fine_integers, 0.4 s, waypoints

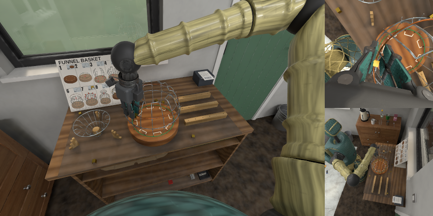R 537 49 1059, 7 10 -99, 74 -67 -1, 15. Base. Head -9 44. Camera 131 -14 1459, 71 -11 -70, -16 -99 0
53675,4855,105884,-28077,-12512,-1699,1493,0,0,0,-1592,7740

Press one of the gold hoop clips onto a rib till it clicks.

53686,4833,105511,-28082,-12516,-1703,2511,-16,3,1,-1586,7740
